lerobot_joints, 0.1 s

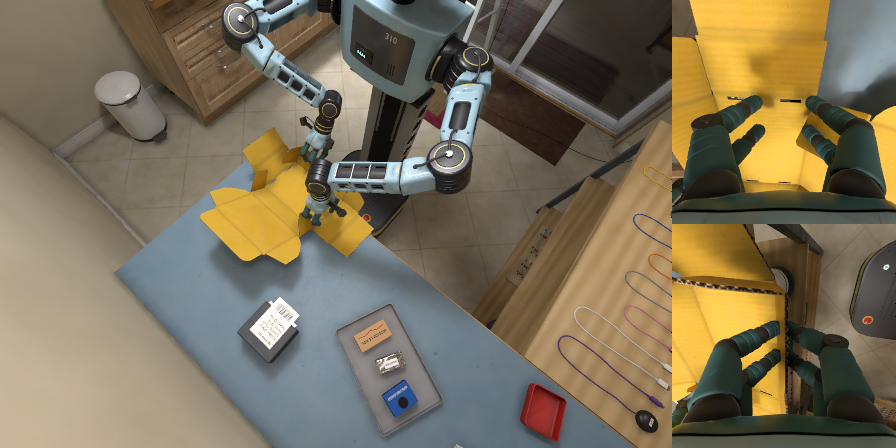R joints 92 17 -125 126 -134 74 124, 352 -47 34, 41 -1 -91, -91 2 -41, 0, tips 18 -9 129, 19 3 129, -19 3 129, -19 -9 130. L joints 89 31 -109 92 -92 70 62, 484 115 57, 1 0 -100, 100 1 1, 44, tips 19 30 131, 19 -30 131, -19 -30 131, -19 29 131. Torso joints 730. Base. Camera 779 396 963, -31 -23 -93, -66 75 3
{"right_j1.pos": 91.6, "right_j2.pos": 17.3, "right_j3.pos": -125.1, "right_j4.pos": 125.8, "right_j5.pos": -133.6, "right_j6.pos": 73.7, "right_j7.pos": 123.7, "right_grip.pos": 0, "right_thumb_x.pos": 18.4, "right_thumb_y.pos": -9.2, "right_thumb_z.pos": 128.8, "right_index_x.pos": 18.6, "right_index_y.pos": 3.3, "right_index_z.pos": 128.8, "right_middle_x.pos": -18.6, "right_middle_y.pos": 3.3, "right_middle_z.pos": 129.2, "right_ring_x.pos": -18.6, "right_ring_y.pos": -9.1, "right_ring_z.pos": 129.8, "left_j1.pos": 88.8, "left_j2.pos": 30.8, "left_j3.pos": -109.4, "left_j4.pos": 91.9, "left_j5.pos": -92.5, "left_j6.pos": 69.7, "left_j7.pos": 62.2, "left_grip.pos": 39, "left_thumb_x.pos": 18.8, "left_thumb_y.pos": 29.8, "left_thumb_z.pos": 131.0, "left_index_x.pos": 18.6, "left_index_y.pos": -30.1, "left_index_z.pos": 131.2, "left_middle_x.pos": -18.6, "left_middle_y.pos": -30.1, "left_middle_z.pos": 131.0, "left_ring_x.pos": -18.6, "left_ring_y.pos": 29.2, "left_ring_z.pos": 131.3, "t1.pos": 730.1, "forward.pos": 0.0, "left.pos": 0.0, "turn_left.pos": 0.0}

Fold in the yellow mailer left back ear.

{"right_j1.pos": 91.6, "right_j2.pos": 17.3, "right_j3.pos": -125.2, "right_j4.pos": 125.6, "right_j5.pos": -133.5, "right_j6.pos": 73.4, "right_j7.pos": 123.2, "right_grip.pos": 0, "right_thumb_x.pos": 18.4, "right_thumb_y.pos": 12.8, "right_thumb_z.pos": 116.7, "right_index_x.pos": 18.6, "right_index_y.pos": -30.9, "right_index_z.pos": 99.9, "right_middle_x.pos": -18.6, "right_middle_y.pos": -31.5, "right_middle_z.pos": 99.3, "right_ring_x.pos": -18.6, "right_ring_y.pos": 28.7, "right_ring_z.pos": 100.6, "left_j1.pos": 91.4, "left_j2.pos": 44.8, "left_j3.pos": -111.2, "left_j4.pos": 104.3, "left_j5.pos": -94.5, "left_j6.pos": 70.1, "left_j7.pos": 60.5, "left_grip.pos": 39, "left_thumb_x.pos": 18.8, "left_thumb_y.pos": 29.8, "left_thumb_z.pos": 131.0, "left_index_x.pos": 18.6, "left_index_y.pos": -29.9, "left_index_z.pos": 131.1, "left_middle_x.pos": -18.6, "left_middle_y.pos": -29.8, "left_middle_z.pos": 130.9, "left_ring_x.pos": -18.6, "left_ring_y.pos": 30.2, "left_ring_z.pos": 131.5, "t1.pos": 730.0, "forward.pos": 0.0, "left.pos": 0.0, "turn_left.pos": 0.0}
